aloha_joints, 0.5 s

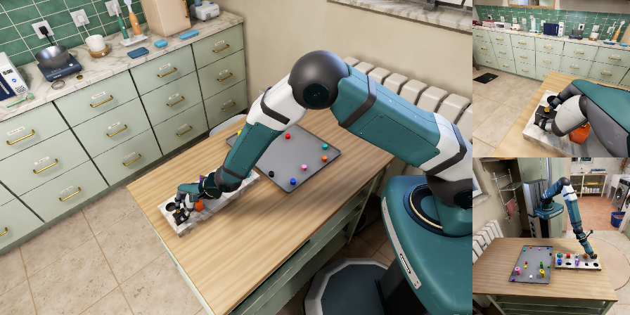R joints 13 51 102 -20 48, 698 -134 821, 42 38 -82, 64 -77 -3, 9, tips 16 29 124, 16 61 125, 6 44 66. Torso joints 620. Base. Camera 438 335 1550, 9 -69 -72, -100 -4 -9
[0.232, 0.895, 1.773, -0.357, 0.846, 0.09, 0.016, 0.029, 0.124, 0.016, 0.061, 0.125, 0.006, 0.044, 0.066, 0.620, 0.000, 0.000, 0.000]

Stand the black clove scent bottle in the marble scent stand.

[0.243, 0.835, 1.802, -0.317, 0.842, 0.29, 0.015, 0.016, 0.125, 0.015, 0.076, 0.126, 0.006, 0.043, 0.070, 0.620, 0.000, 0.000, 0.000]
